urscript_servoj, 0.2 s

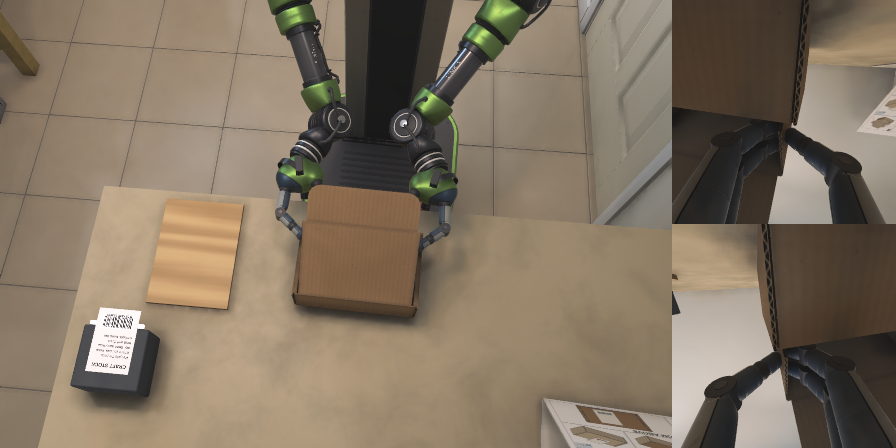R joints -28 -11 74 -110 -60 32, 539 -117 106, 97 24 2, -24 97 -3, 0, tips 0 -9 144, 12 6 145, -12 6 146. L joints -36 -8 72 -103 -69 28, 535 88 107, 98 -19 1, 18 98 3, 0, tips 0 8 144, 12 -7 146, -12 -6 146. Torso joints 781. Base. Camera 947 14 1193, -37 -7 -93, -13 99 -2
servoj([-0.4906, -0.1924, 1.2983, -1.9141, -1.0403, 0.5599]) # right
rq_move(255) # right
set_thumb([0.000, -0.009, 0.144]) # right
set_index([0.012, 0.006, 0.145]) # right
set_middle([-0.012, 0.006, 0.146]) # right
servoj([-0.6290, -0.1463, 1.2620, -1.7976, -1.2013, 0.4891]) # left
rq_move(255) # left
set_thumb([0.000, 0.008, 0.144]) # left
set_index([0.012, -0.007, 0.146]) # left
set_middle([-0.012, -0.006, 0.146]) # left
set_torso([0.781])
set_base([0.000, 0.000, 0.0000])

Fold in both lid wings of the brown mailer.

servoj([-0.4904, -0.1921, 1.2973, -1.9105, -1.0376, 0.5551]) # right
set_thumb([0.000, 0.003, 0.138]) # right
set_index([0.012, -0.006, 0.140]) # right
set_middle([-0.012, -0.003, 0.142]) # right
servoj([-0.6277, -0.1466, 1.2645, -1.7960, -1.1993, 0.4855]) # left
rq_move(254) # left
set_thumb([0.000, 0.005, 0.142]) # left
set_index([0.012, -0.004, 0.145]) # left
set_middle([-0.012, -0.003, 0.144]) # left
set_base([0.000, 0.000, -0.0001])
